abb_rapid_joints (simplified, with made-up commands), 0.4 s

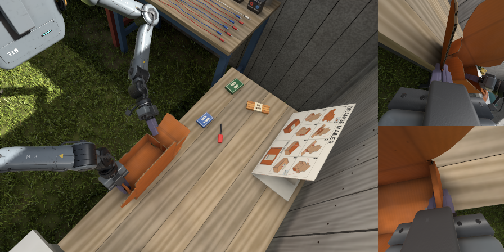R joints 75 25 -92 78 -59 -32 134, 640 -128 26, 46 0 -89, 0 -100 0, 13. L joints 34 49 -76 107 19 -30 103, 566 133 38, 85 -36 -38, 0 -72 70, 6. Torso joints 364. Base. Camera 893 -192 1025, -21 41 -89, 77 63 10
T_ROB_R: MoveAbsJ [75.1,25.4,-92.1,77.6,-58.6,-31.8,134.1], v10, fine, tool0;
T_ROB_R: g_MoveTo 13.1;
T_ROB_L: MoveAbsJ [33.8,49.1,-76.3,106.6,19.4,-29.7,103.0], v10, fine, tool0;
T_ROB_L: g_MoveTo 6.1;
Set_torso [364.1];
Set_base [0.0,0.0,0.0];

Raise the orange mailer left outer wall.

T_ROB_R: MoveAbsJ [74.6,25.4,-92.6,77.8,-57.9,-32.3,134.0], v20, fine, tool0;
T_ROB_R: g_MoveTo 3.6;
T_ROB_L: MoveAbsJ [41.5,43.3,-81.5,110.0,18.5,-53.9,82.0], v80, fine, tool0;
T_ROB_L: g_MoveTo 16.1;
Set_torso [362.7];
Set_base [0.1,0.0,0.0];
